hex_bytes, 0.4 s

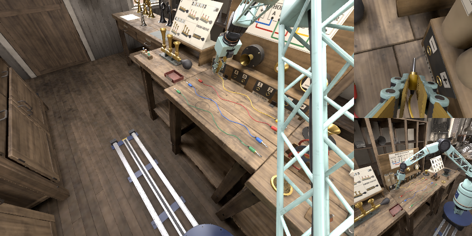R 282 537 936, -6 94 35, 97 -3 25, 16. Camera 603, 0 75 66, 100 0 0

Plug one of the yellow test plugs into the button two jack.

45993A6416E67E1B51FFE
